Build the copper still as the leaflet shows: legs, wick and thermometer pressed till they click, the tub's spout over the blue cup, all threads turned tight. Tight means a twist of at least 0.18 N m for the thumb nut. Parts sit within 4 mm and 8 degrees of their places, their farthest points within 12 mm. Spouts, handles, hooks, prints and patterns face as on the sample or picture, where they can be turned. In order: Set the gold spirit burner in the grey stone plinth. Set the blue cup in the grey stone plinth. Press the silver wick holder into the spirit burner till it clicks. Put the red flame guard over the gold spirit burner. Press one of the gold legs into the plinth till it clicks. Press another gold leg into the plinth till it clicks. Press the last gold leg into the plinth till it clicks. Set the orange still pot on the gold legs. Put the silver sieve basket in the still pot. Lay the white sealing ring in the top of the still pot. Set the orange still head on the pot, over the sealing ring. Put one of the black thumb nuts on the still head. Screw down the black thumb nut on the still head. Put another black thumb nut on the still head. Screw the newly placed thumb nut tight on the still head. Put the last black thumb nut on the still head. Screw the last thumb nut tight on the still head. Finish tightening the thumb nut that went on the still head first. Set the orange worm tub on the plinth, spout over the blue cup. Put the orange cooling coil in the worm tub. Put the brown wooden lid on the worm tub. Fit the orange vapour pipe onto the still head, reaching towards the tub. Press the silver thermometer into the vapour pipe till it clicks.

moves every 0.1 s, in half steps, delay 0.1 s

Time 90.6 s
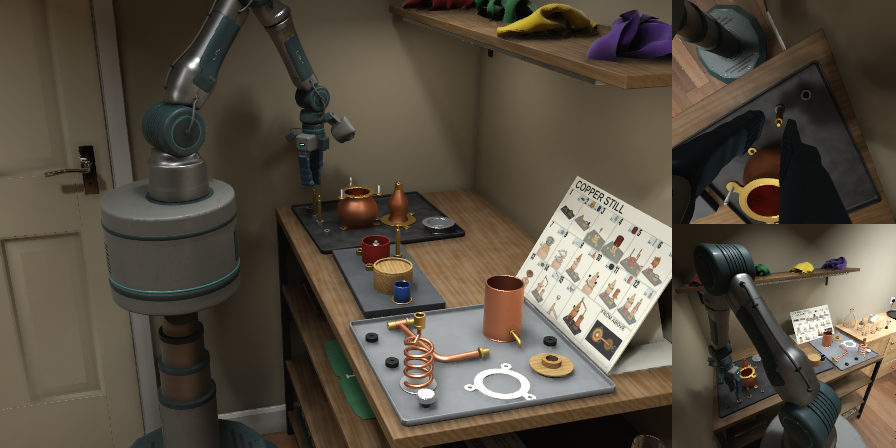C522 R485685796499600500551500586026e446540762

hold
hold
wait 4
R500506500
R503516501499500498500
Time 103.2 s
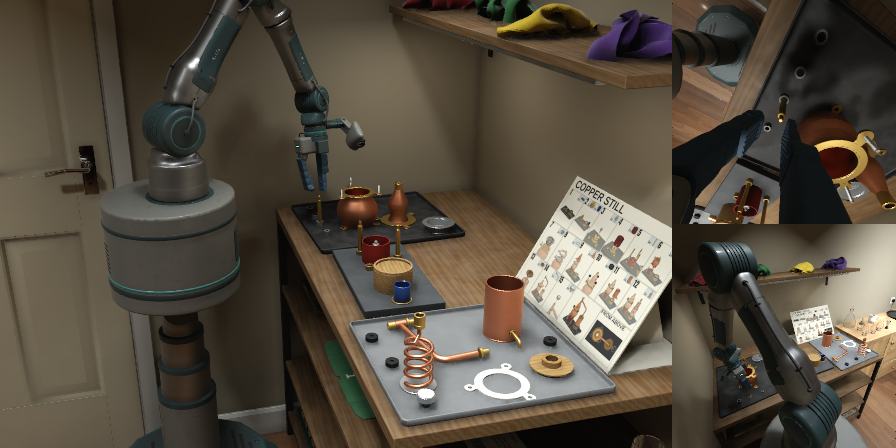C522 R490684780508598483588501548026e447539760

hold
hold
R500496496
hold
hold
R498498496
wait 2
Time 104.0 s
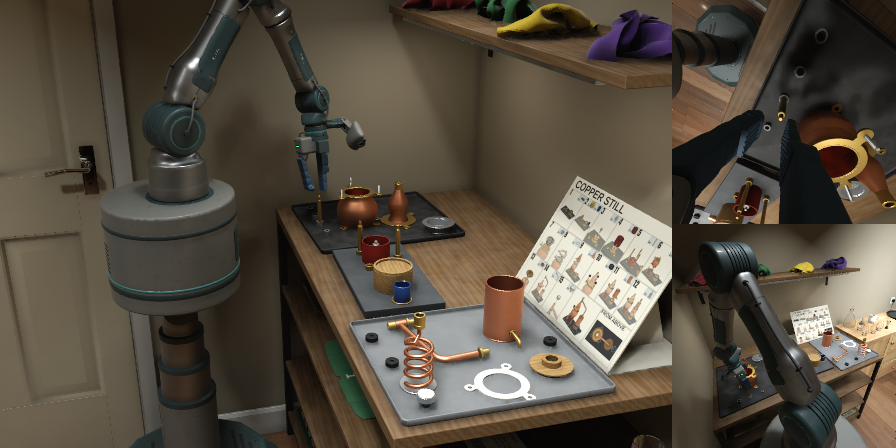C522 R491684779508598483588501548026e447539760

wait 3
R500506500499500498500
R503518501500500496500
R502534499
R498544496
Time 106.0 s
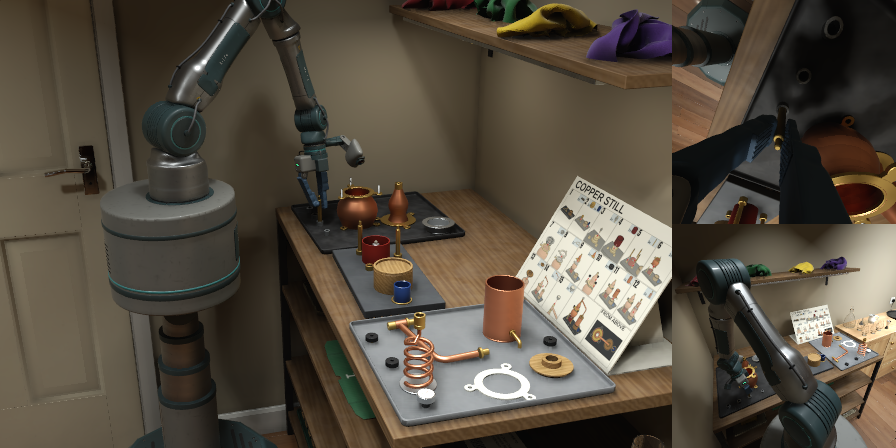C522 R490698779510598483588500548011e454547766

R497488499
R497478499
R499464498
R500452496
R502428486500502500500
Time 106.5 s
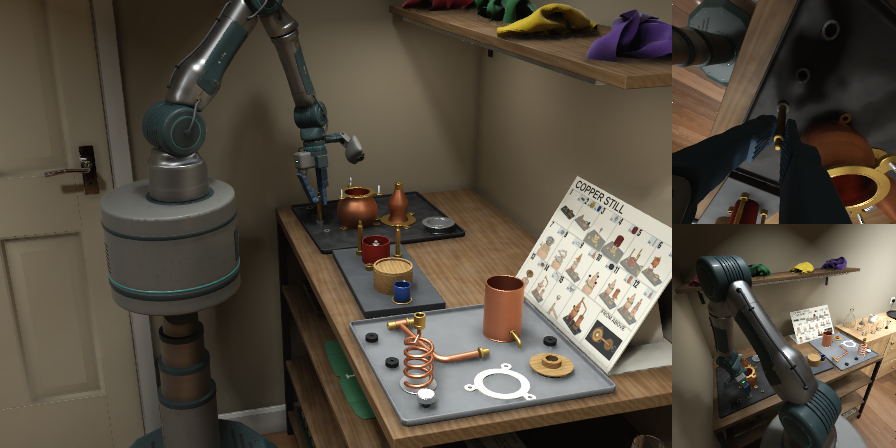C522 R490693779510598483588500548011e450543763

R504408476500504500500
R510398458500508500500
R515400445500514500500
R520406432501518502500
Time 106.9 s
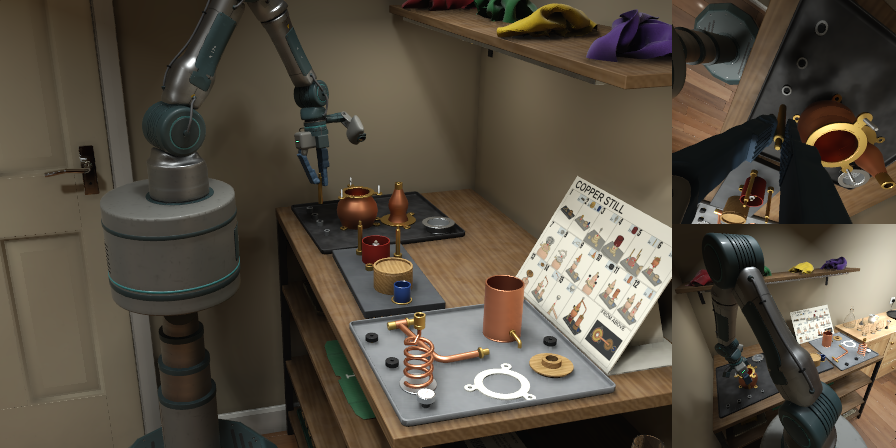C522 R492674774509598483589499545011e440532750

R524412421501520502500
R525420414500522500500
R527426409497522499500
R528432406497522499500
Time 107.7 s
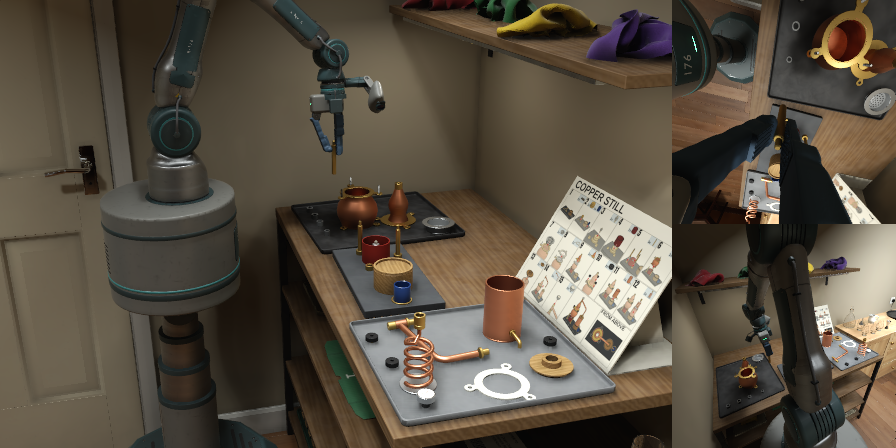C522 R503646741503599483598500518011e428524730

R533458393497522499500
R534474390497522499500
R533492388496522500500
R535520392496522500500
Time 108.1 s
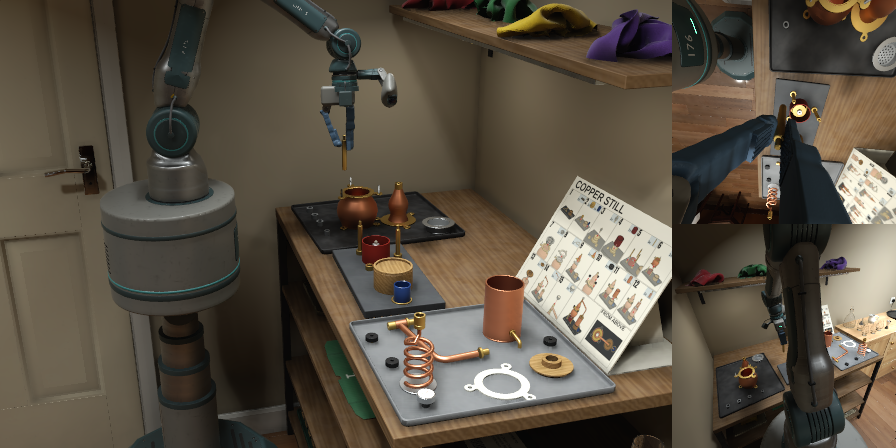C522 R510638716500598483600500500011e430524723

R532544400497522499500
R526572418497522499500
R519592434497522499500
R512606455496520500500
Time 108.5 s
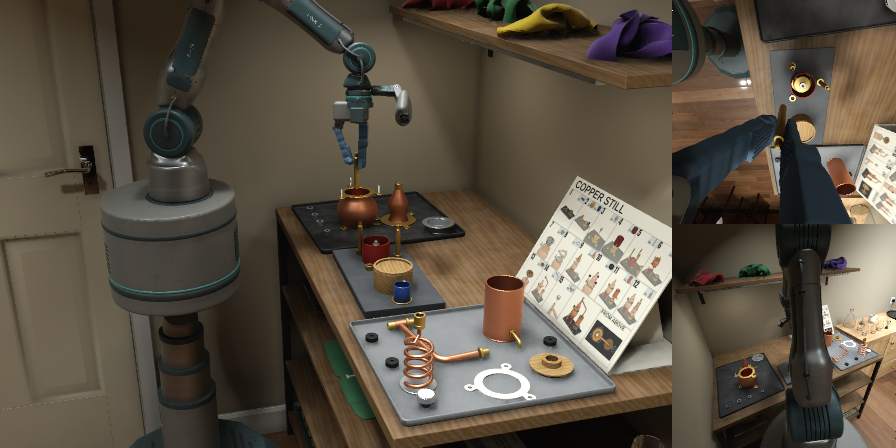C522 R517648697497598482599500484011e444530717

R507612468496518500500
R504612480497516499500
R501608488499512498500
R500594496499506498500
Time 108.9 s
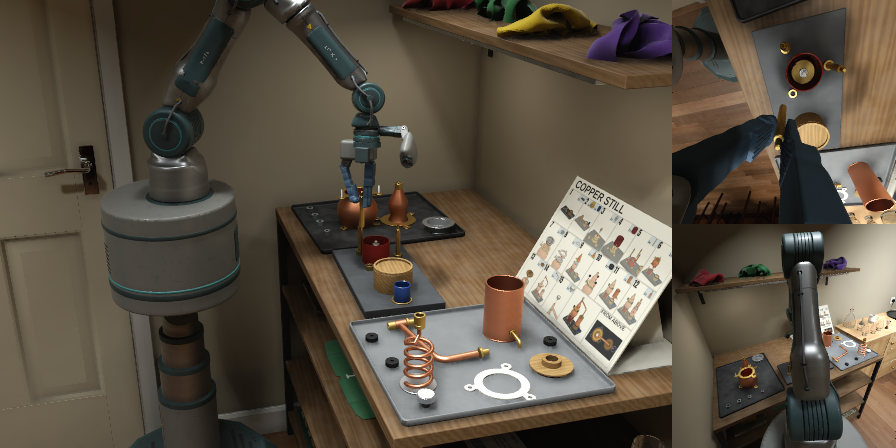C522 R518671691494598481596500472011e459539713

R498574501
R498548501
R496528502
R498510501500502500500
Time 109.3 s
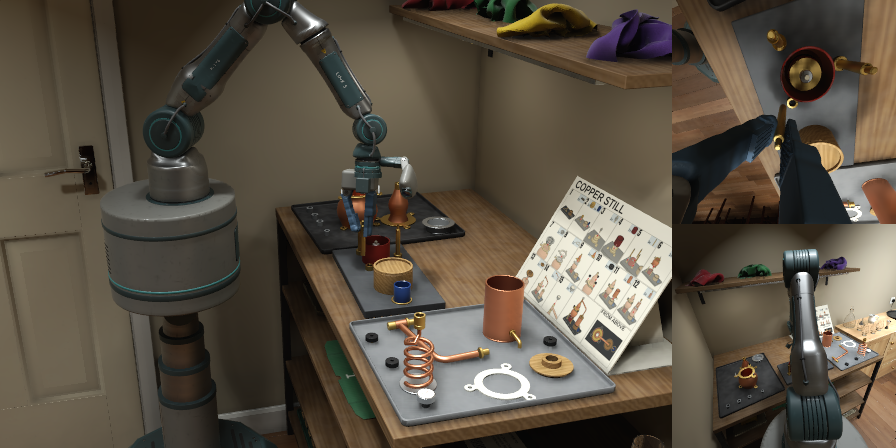C522 R519685690494598481595500470011e466545712

R498502501
hold
hold
hold
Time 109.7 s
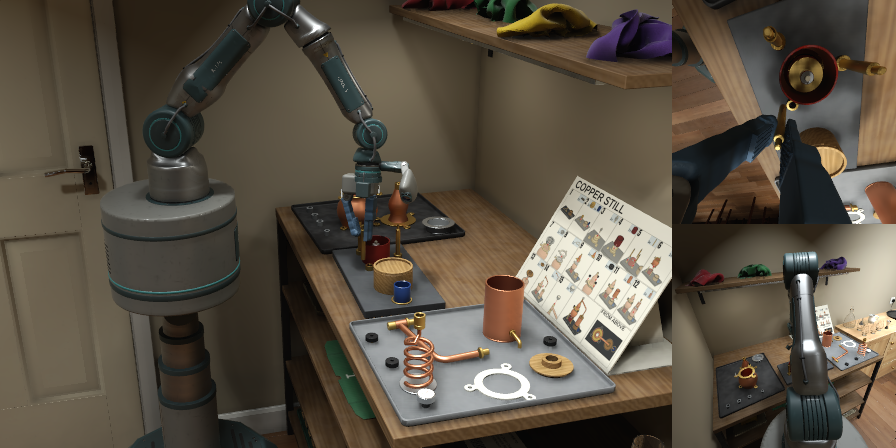C522 R519687690494598481595500469011e467546712

hold
R497496503
R496496506
hold
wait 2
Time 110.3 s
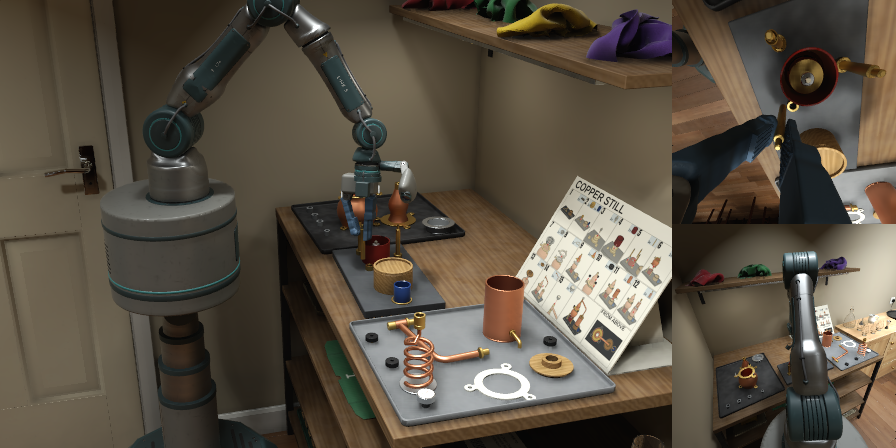C522 R518686691494598481595500469011e467546712

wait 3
R500498500
R502500499
R504502500
R506502499
R508502499499500498500
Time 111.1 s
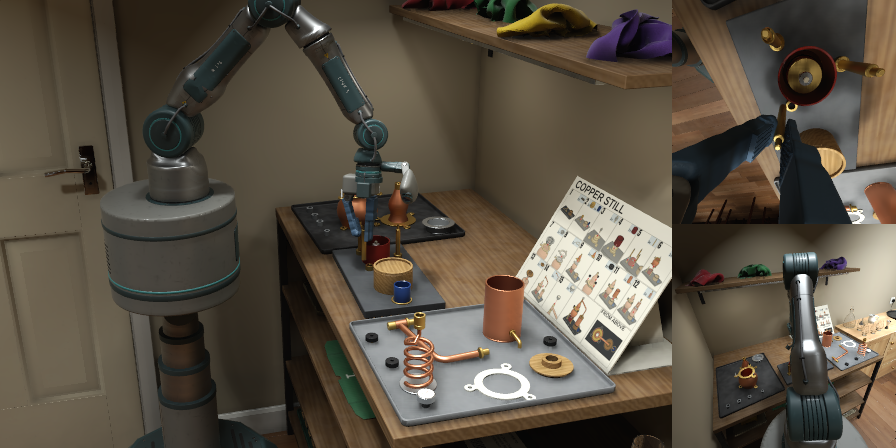C522 R520687690494598481595500469011e468547712

R507504497
R507504497
R508504499
R506504499
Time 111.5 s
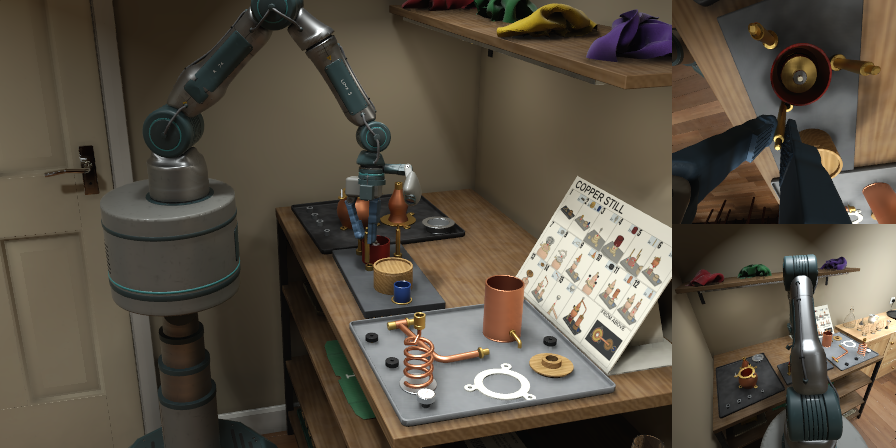C522 R522688690494598481595499469011e470548711

R503506501
R500508500
R498508501
R498508501
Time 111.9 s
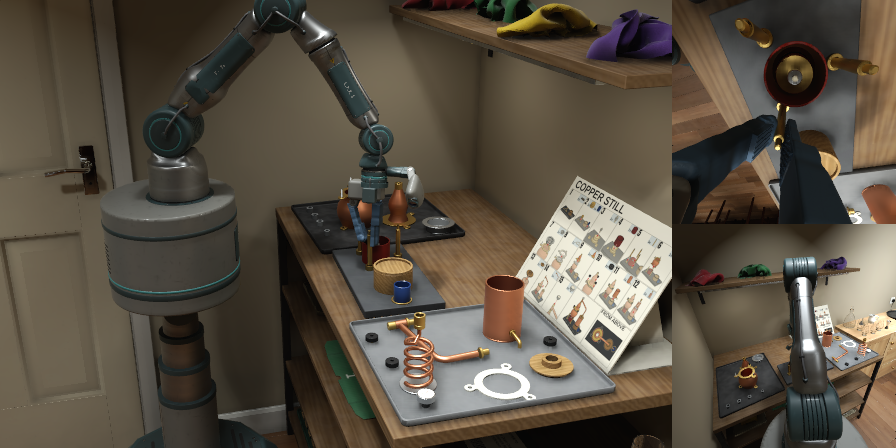C522 R523690689494598481595500469011e471550711

R498510501
R498508501
R498508501
R496508502
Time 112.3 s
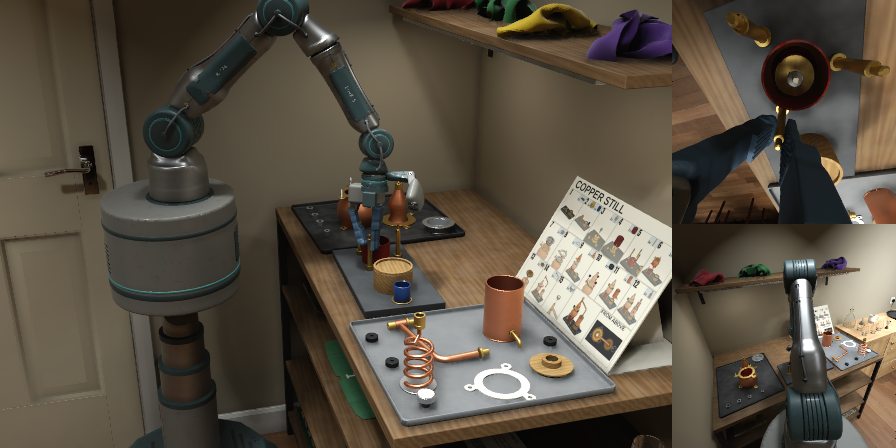C522 R523693689494598481595500469011e473551711

R496512502
R498498501
hold
hold
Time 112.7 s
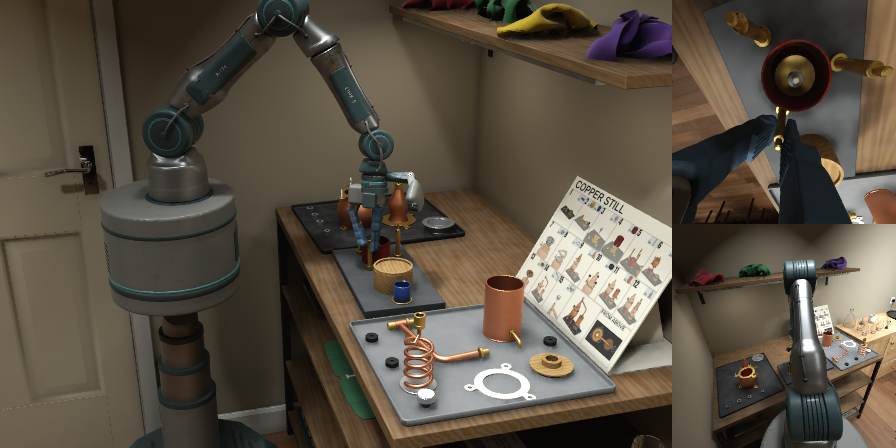C522 R523693689494598481595500469011e473551711

hold
hold
hold
R498496501499500498511
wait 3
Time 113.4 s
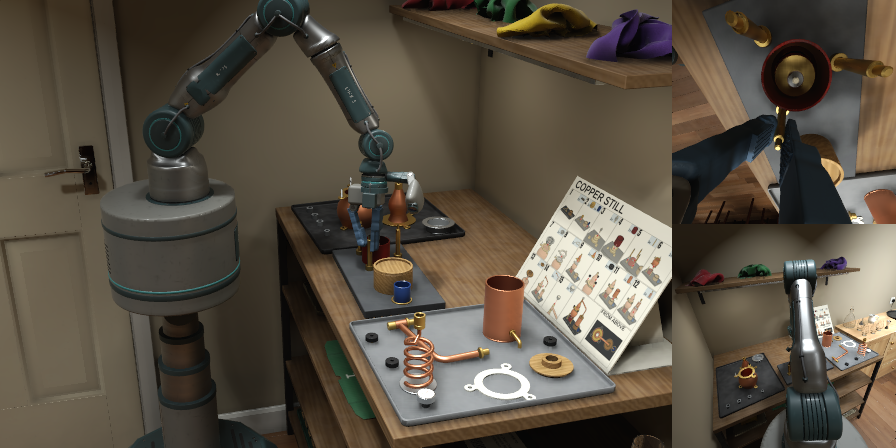C522 R523693689495598481595499469020e473551711

hold
hold
R501490502
R503482501
R500468500
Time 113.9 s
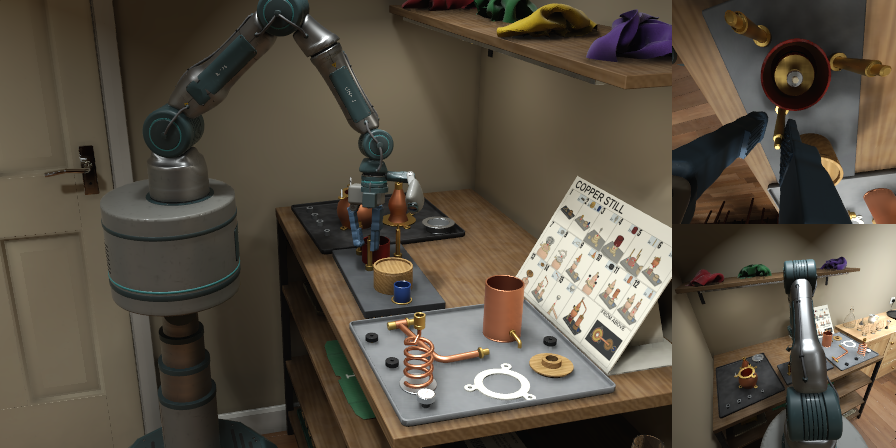C522 R523692689495598481595499469022e472551711

R498454501
R498436505500498500500
R498424514501496502500
R495424542501490502500
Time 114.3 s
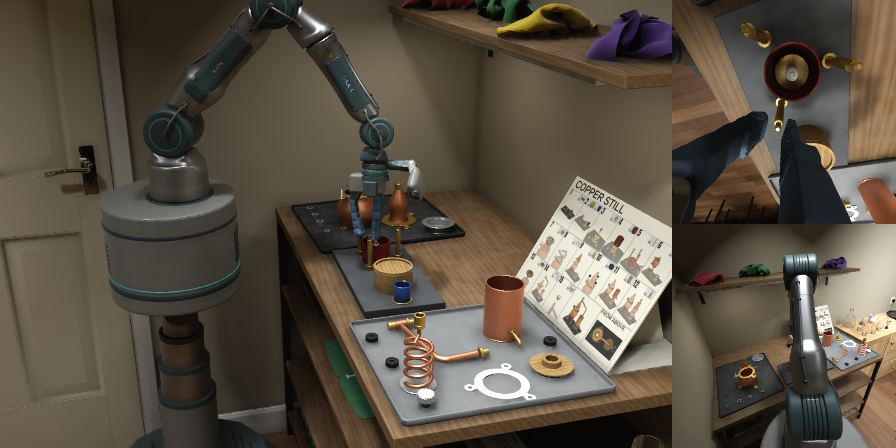C522 R523684689495598481595499470022e468546712

R495432571503480503500
R494448597506466504500
R492462609508454507500
R491472616510448507500
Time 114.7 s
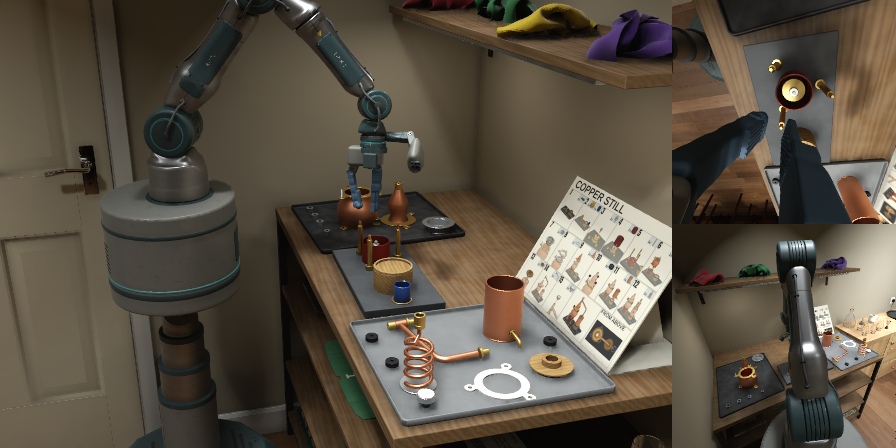C522 R523669705496598483599502488022e458537721

R492478618511448506500
R492484618511446504500
R493488620511446504500
R491490620511446504500
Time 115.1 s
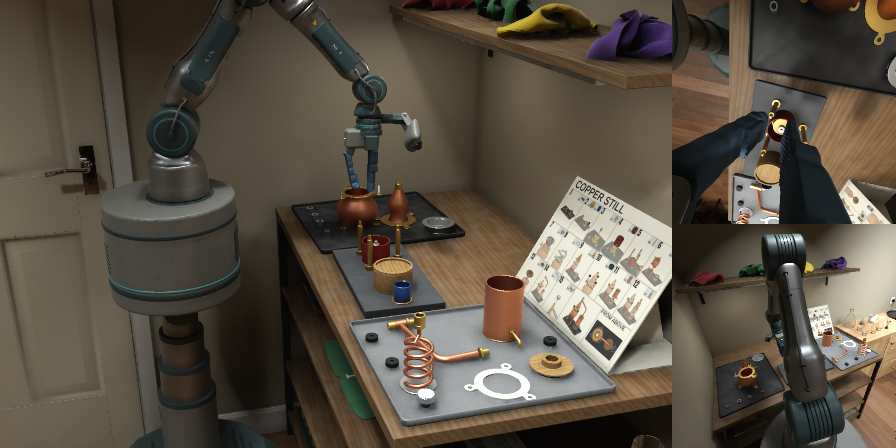C522 R521665729498599487596505526022e454535730

R491492620510446502500
R493494620510446502500
R493498620510446502500
R493504620512446501500
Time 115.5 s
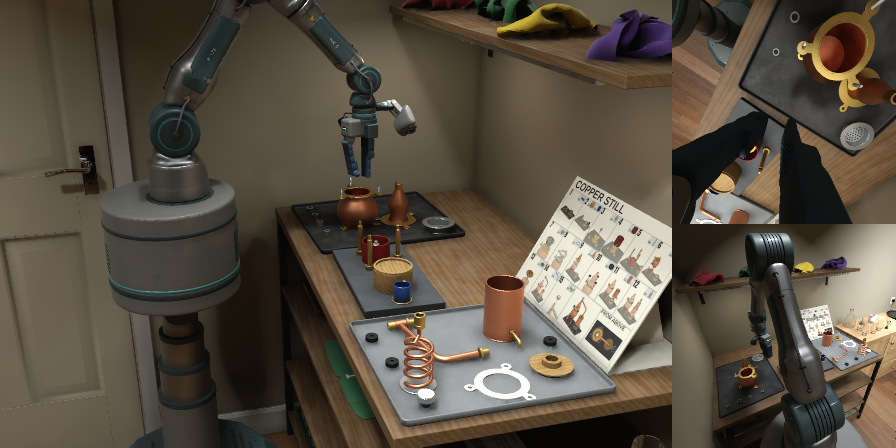C522 R520664753499600492579505561022e452536739

R494508617511448500500
R493516611508456499500
R493526600506466499500
R494538575506480499500
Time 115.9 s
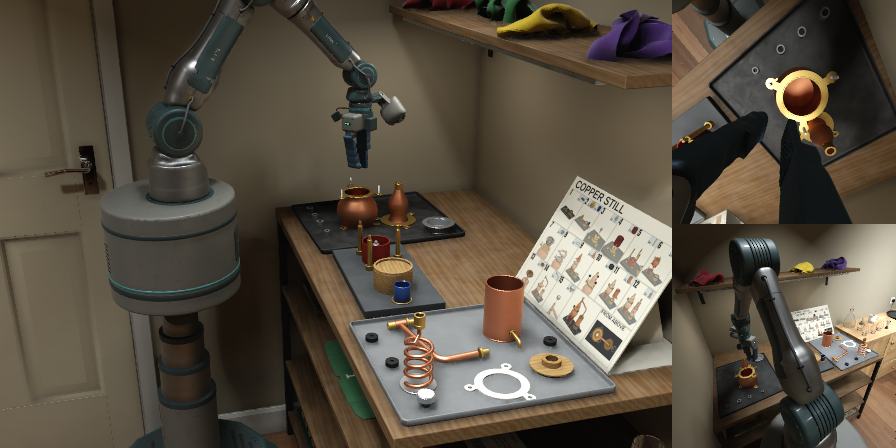C522 R519667777501600498554502584022e454539749

R498546545504490498500
R499540518
R499528503
hold
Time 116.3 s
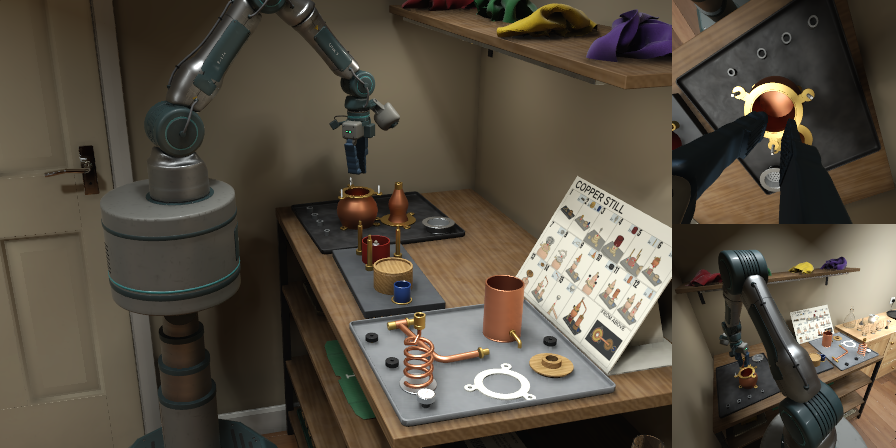C522 R518675786501600499548500588022e458544754

R498502496
hold
hold
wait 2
R500498496
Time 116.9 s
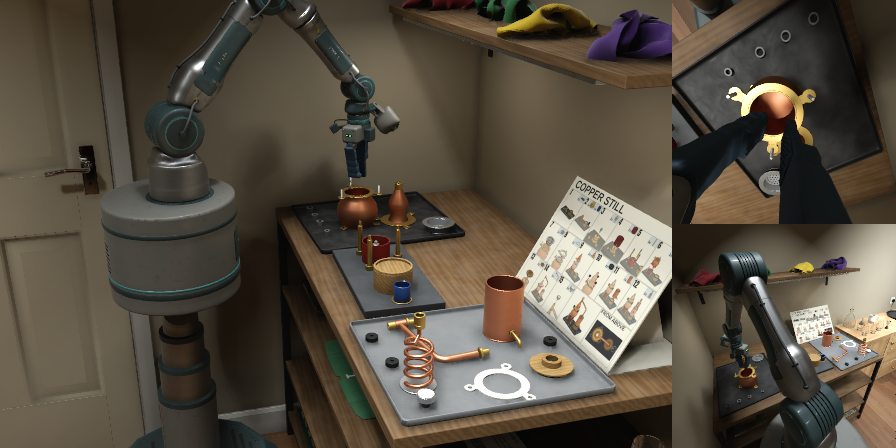C522 R518676785501600499548500588022e458544754

hold
hold
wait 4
R497508497501500502500
R494520496
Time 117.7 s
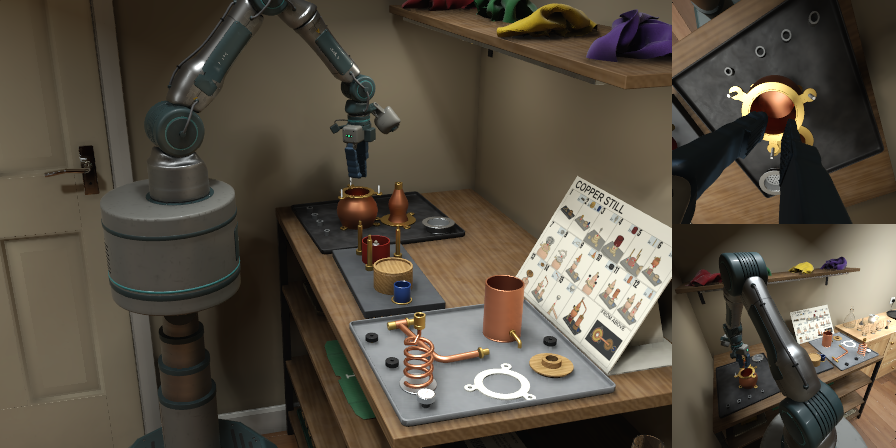C522 R518676785501600500548500588022e458544754

R496538495501500502500
R497550497
R499550498
R498540501
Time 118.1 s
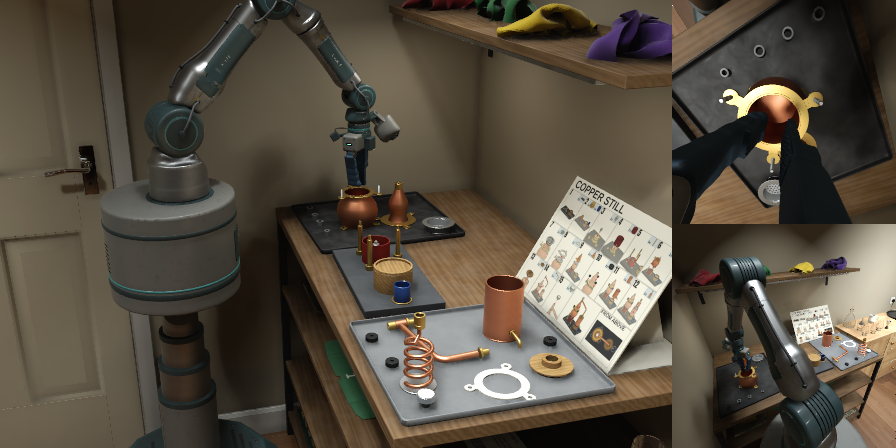C522 R518685785500600500548500588022e463549756

R498528501
R500518500
R500508500
R499500498500500500516
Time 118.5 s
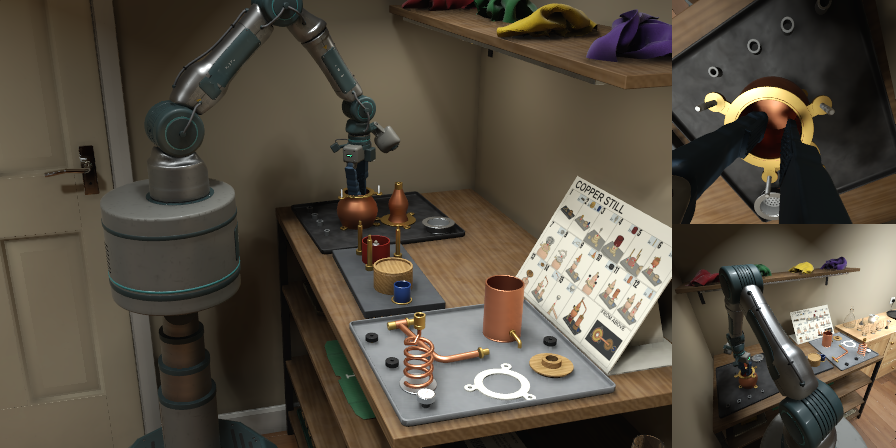C522 R518691785500600500548500588022e466552757

hold
hold
hold
hold
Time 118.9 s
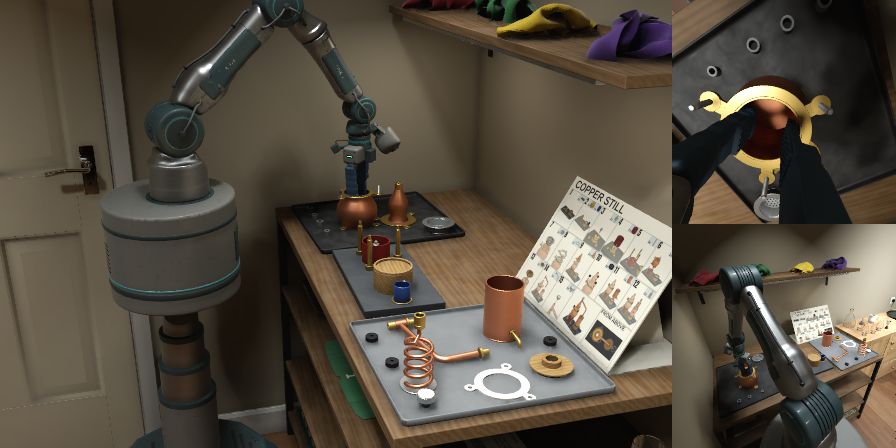C522 R518691785500600500548500588035e466552757

hold
R497490499
R497480499
R498462496
R500448489500498500500
R504430474500494500500
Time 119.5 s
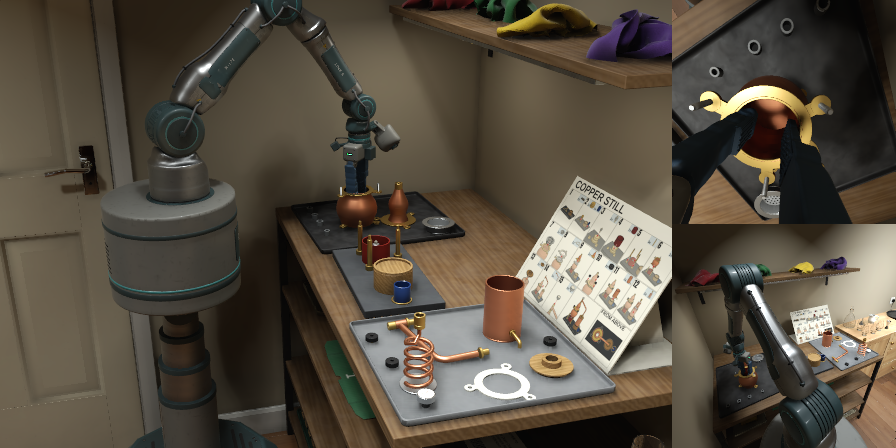C522 R518687785500600500548500588035e463548755

R508422455500490500500
R511420433500486500500
R514428415500482500500
R516440405500480500500
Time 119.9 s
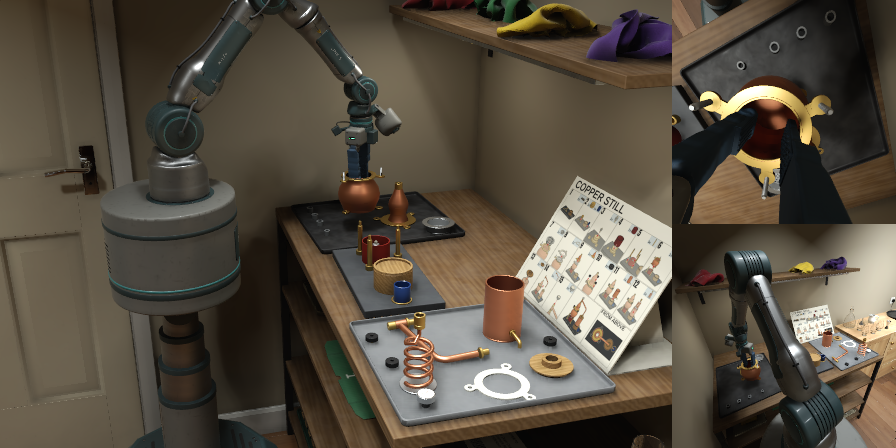C522 R520674777500600500542500591034e458542749

R518450400500480500500
R518458395498480501500
R517462393497480499500
R517468393497478499500
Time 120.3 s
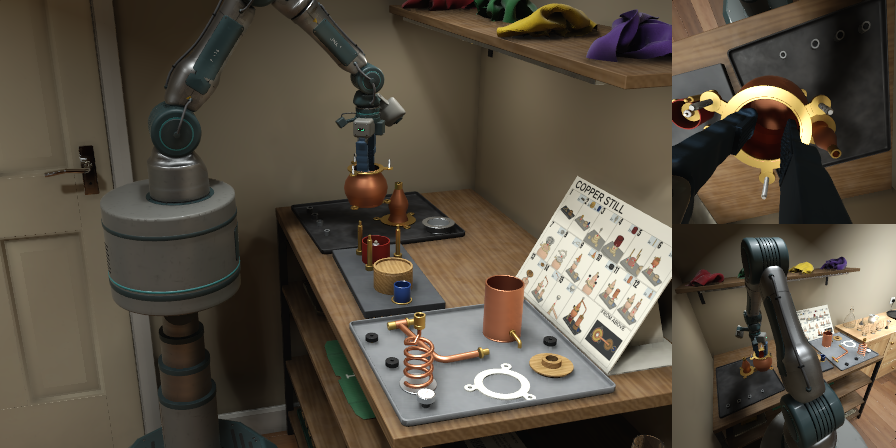C522 R524664757500600501529499596034e454537737

R517470393498478501500
R519474392498480501500
R520476394497482499500
R517480402497484499500
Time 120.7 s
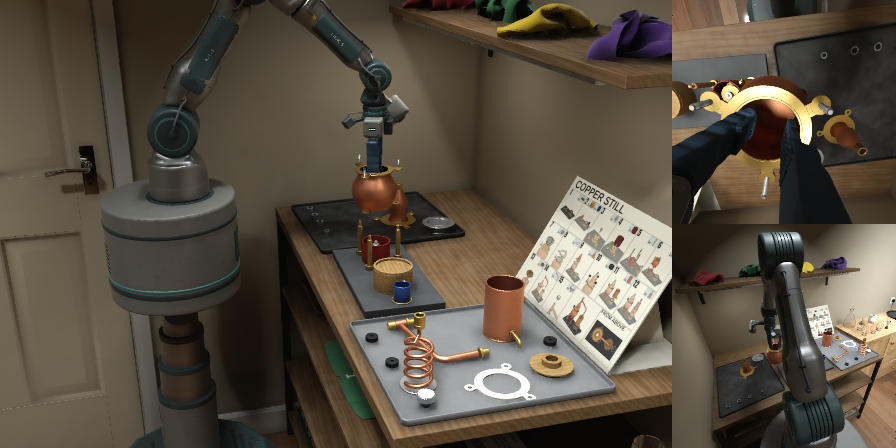C522 R528658732499600501512499599034e453535725

R514486415497488499500
R510500436
R506510455498498501500
R503514479
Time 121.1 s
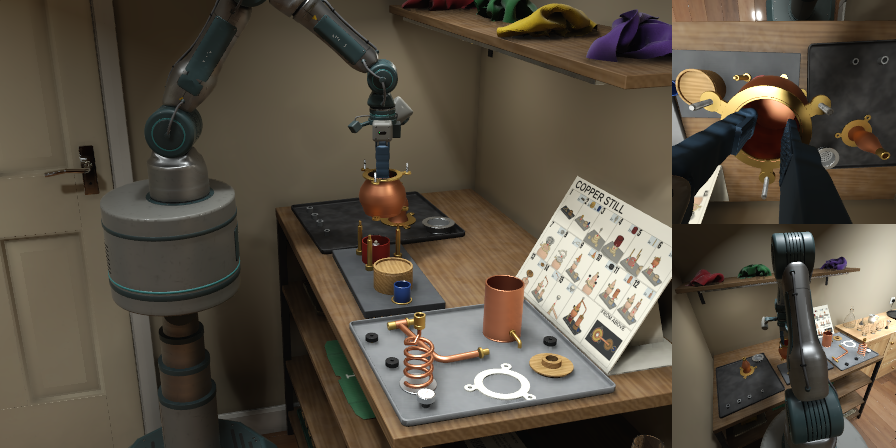C522 R531658716500600501505499600034e455536719

R499512494
R496506502
hold
R498494501499500498500
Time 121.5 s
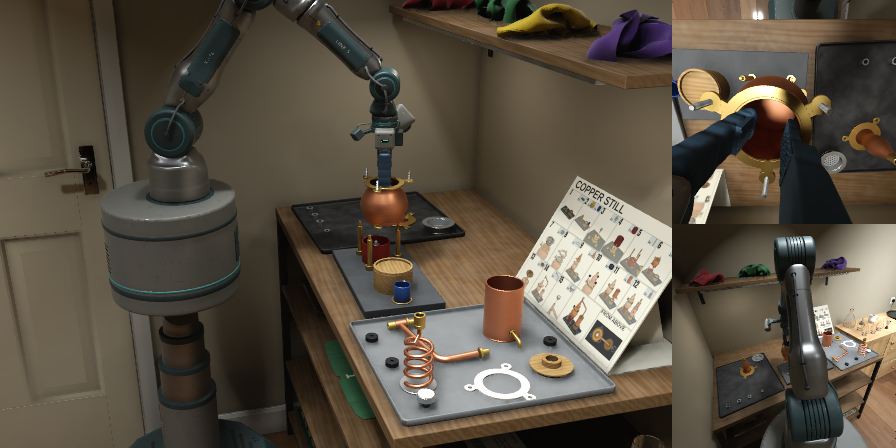C522 R532661714499600500505500600034e457537719

hold
hold
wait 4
R496496500
R492496497
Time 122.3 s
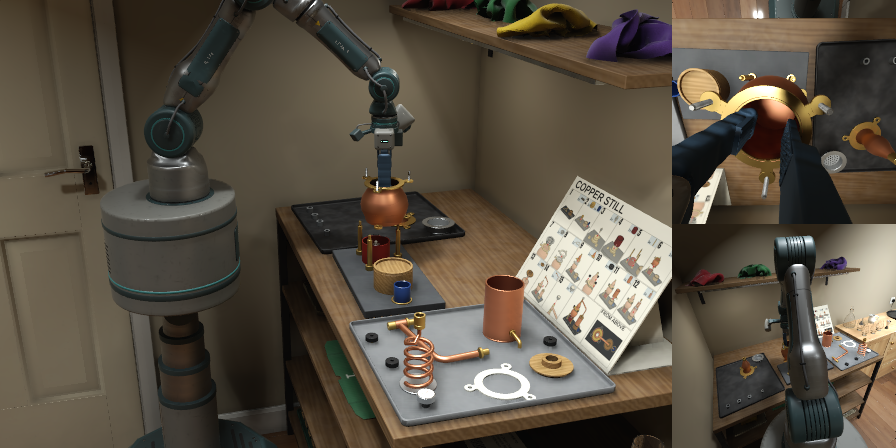C522 R532661714500600500505500600035e457537719

R489496494
R486496493
R486496493
R489496494
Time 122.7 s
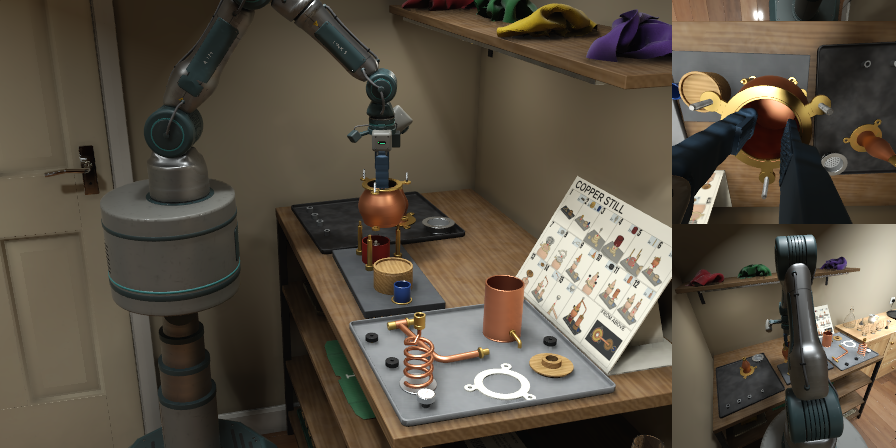C522 R530662713500600501505499600035e456536718

R490496493
R489496494
R488496492
R488496492
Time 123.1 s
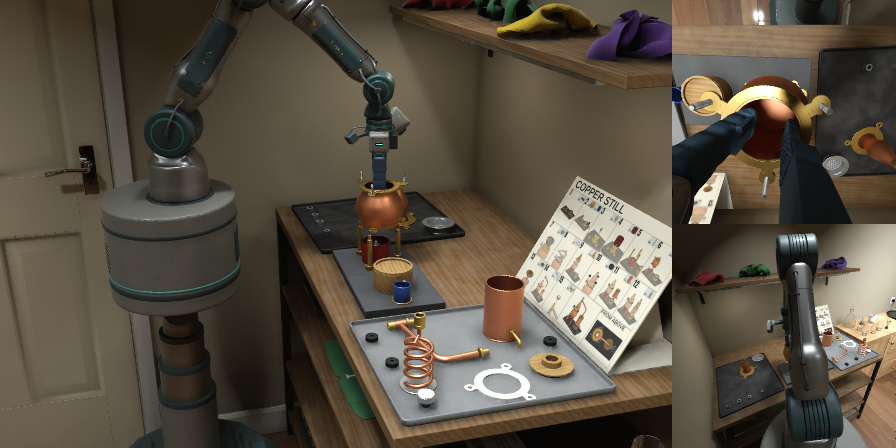C522 R528662711500600501505499600035e455536717

R489498494
R489498494498498501500
R492500497
R495504498
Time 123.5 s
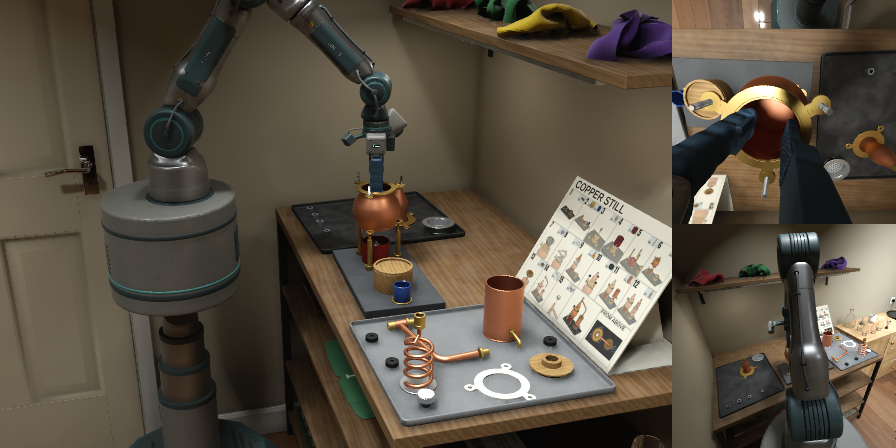C522 R526663710500600500504500600035e454536717

R496506502
R496506502
R496506502
R496506502
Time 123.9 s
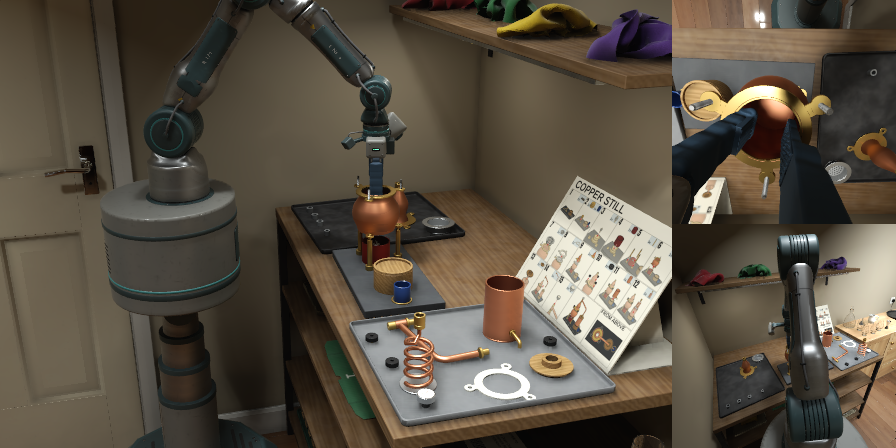C522 R526665710499600500504500600035e456537717

R498506501
R498504501
R498502501
R496504502
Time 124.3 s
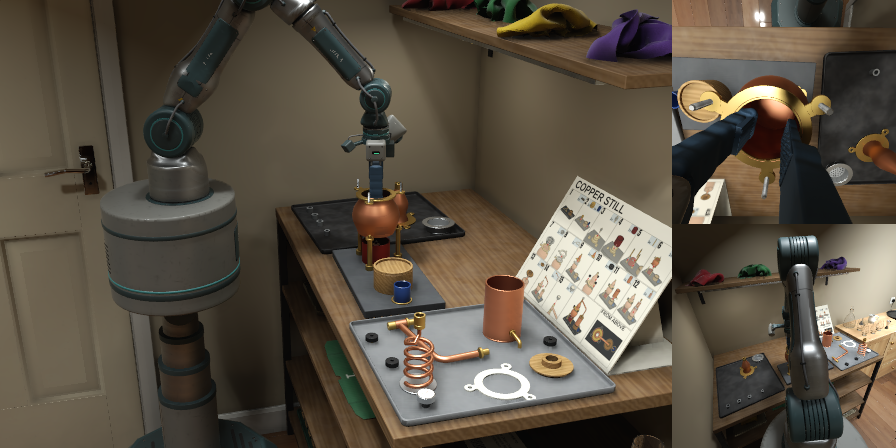C522 R526667710500600500504500600034e457537717

R498498501
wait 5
R496498502500500500490
hold
hold
hold
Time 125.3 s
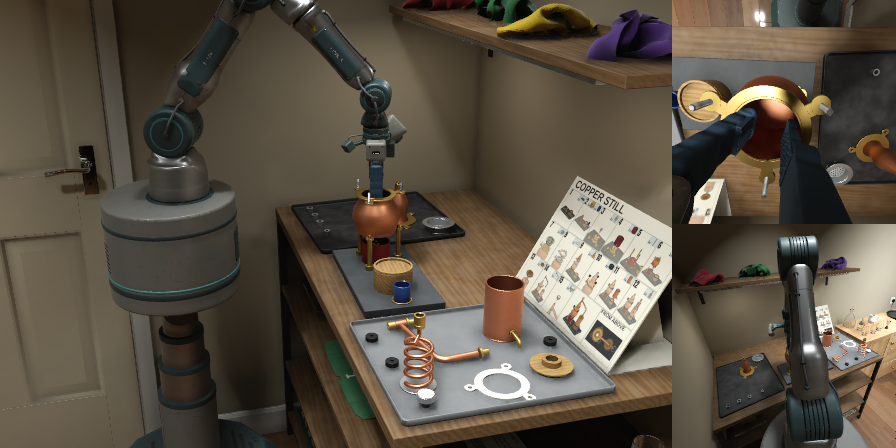C522 R526667710499600500504500600024e457537717

hold
hold
R497490499
R497482497499500498500
R497466497
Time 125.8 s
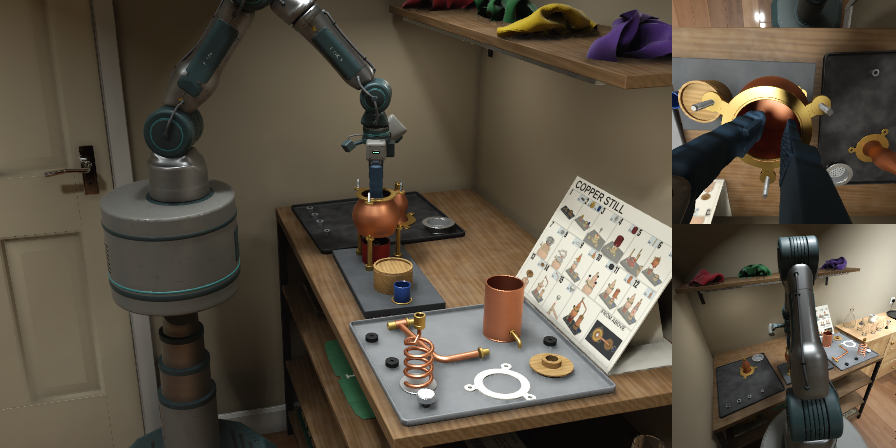C522 R526665709500600500504500600024e456536717

R496452500
R499434503
R504428509
R517440527
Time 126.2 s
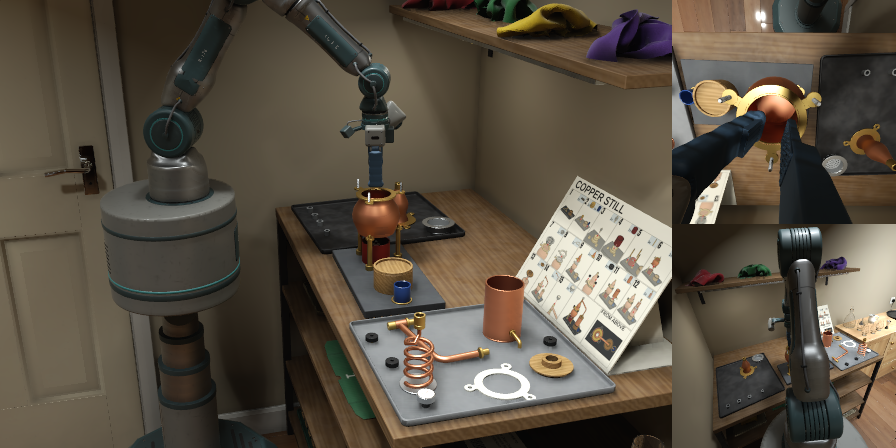C522 R527654709500600500504500600024e449533717

R533462549500500500491
R552492571
R562512584
R565528589
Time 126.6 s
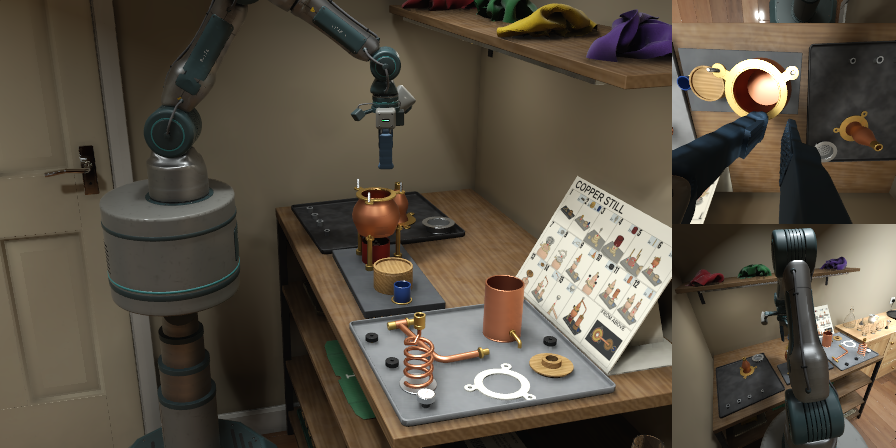C522 R537650722500600499504501600015e455536723

R565536589500498500500
R564542587
R564544587
R563548586
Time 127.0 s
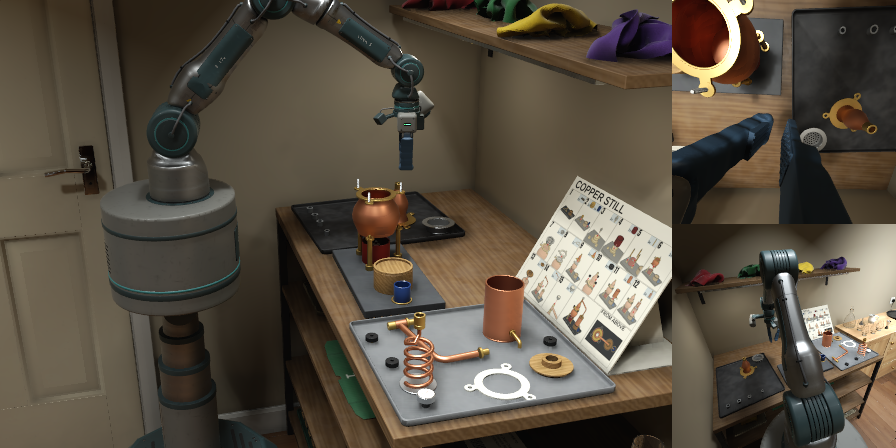C522 R549658738499600499503501600015e465543729

R562554584
R559560581
R557564577501498497500
R552572571
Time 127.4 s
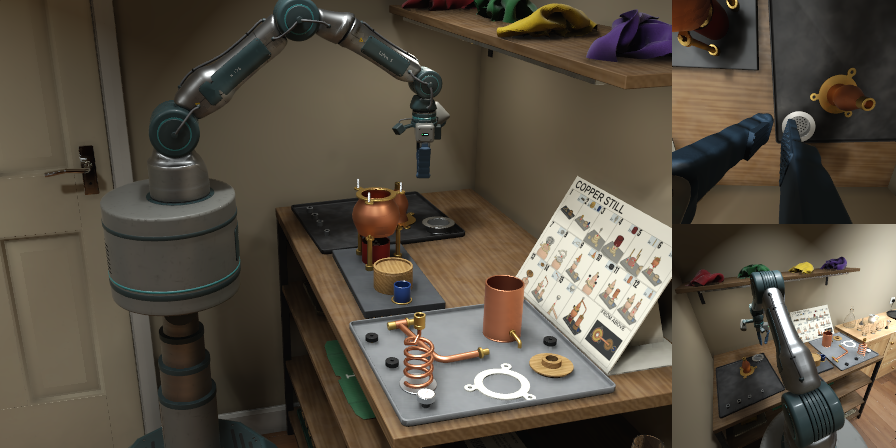C522 R561669755499600499503501600015e478557738

R549582564
R539590553
R532594541
R518586525
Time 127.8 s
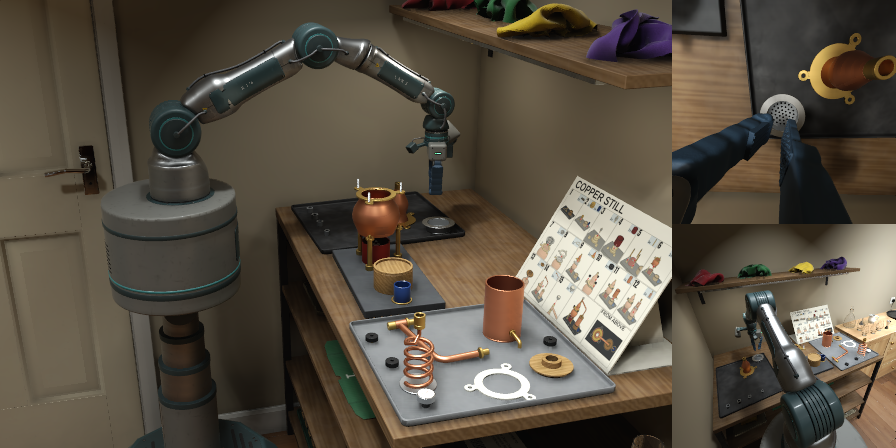C522 R572689769499600498503502600015e490580747

R509572509
R503548501
R499528498502498499500
R499510498
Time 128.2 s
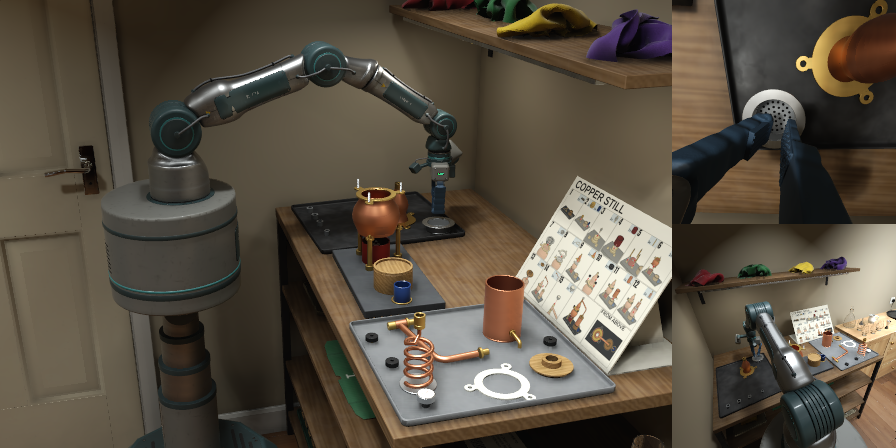C522 R573701771500600499502501600015e493588749

hold
R497498499
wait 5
R496496500
hold
